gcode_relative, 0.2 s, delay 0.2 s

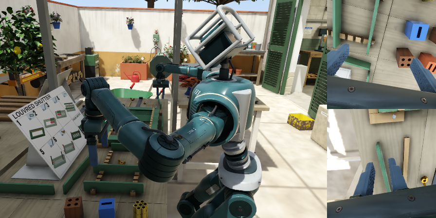R 460 -564 92, 0 0 -100, 92 40 0, 26. L 375 382 186, 0 0 -100, -27 96 0, 110. Base. Camera 9 951 569, 25 -91 -34, -96 -28 3

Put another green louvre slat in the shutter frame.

T1 G91 G1 X0.2 Y-4.8 Z-11.8 A0.0 B0.0 C-0.6 S17.7
